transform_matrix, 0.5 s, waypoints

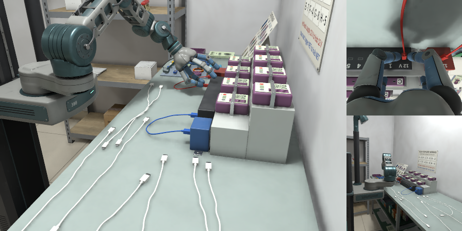R 527 385 863, 70 3 -71, 48 73 50, 89, tips 0 -25 158, 24 0 157, 0 83 158, -87 0 158. Base. Camera 743 -795 1276, -26 86 -44, 96 28 -1
matrix: -0.533 0.476 0.699 0.527 0.687 0.726 0.029 0.385 -0.494 0.495 -0.715 0.863; gripper: 0.089; thumb: 0.000 -0.025 0.158; index: 0.024 0.000 0.157; middle: 0.000 0.083 0.158; ring: -0.087 0.000 0.158
base: 0.000 0.000 0.000

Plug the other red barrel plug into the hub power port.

matrix: -0.702 0.649 0.295 0.532 0.682 0.731 0.014 0.385 -0.207 0.211 -0.955 0.903; thumb: 0.000 -0.025 0.157; index: 0.025 0.000 0.157; middle: 0.000 0.083 0.157
